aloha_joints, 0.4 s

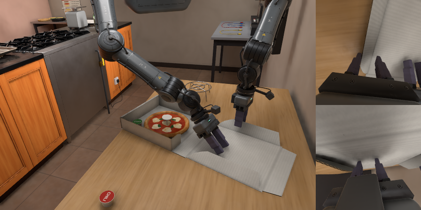R joints 46 6 -91 55 -6 -24 -115, 574 91 22, 56 42 -71, -64 77 -5, 39. L joints 72 36 -114 84 -50 -11 -2, 468 226 46, 5 -6 -100, 65 -75 8, 42. Torso joints 609. Base. Camera 1160 -259 563, -86 17 -48, 22 97 -5
[1.250, 0.632, -1.985, 1.474, -0.866, -0.200, -0.039, 0.45, 0.794, 0.106, -1.597, 0.966, -0.109, -0.414, -2.009, 0.41, 0.609, 0.000, 0.000, 0.000]

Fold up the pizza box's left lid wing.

[1.229, 0.475, -1.974, 1.295, -0.930, -0.149, -0.013, 0.43, 0.790, 0.108, -1.592, 0.961, -0.128, -0.393, -2.002, 0.42, 0.609, 0.000, 0.000, 0.001]
